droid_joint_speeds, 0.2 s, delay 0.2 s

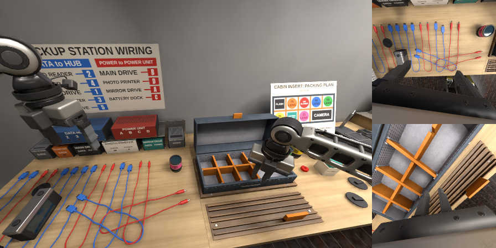R joints 68 49 -75 107 76 -92 79, 426 -209 97, 0 0 -100, -41 -91 0, 22. L joints 142 80 -123 120 106 -102 39, 330 351 273, 0 0 -100, 0 -100 0, 110. Torso joints 465. Base. Head 9 34. Camera 127 13 507, 82 12 -57, 15 -99 0

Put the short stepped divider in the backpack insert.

[-0.15, 0.39, 0.09, 0.31, 0.00, 0.08, 0.64, 0.80, 0.00, 0.00, 0.00, 0.00, 0.00, 0.00, 0.00, 0.00, 0.000, 0.000, 0.000, 0.00, 0.00, 0.00]
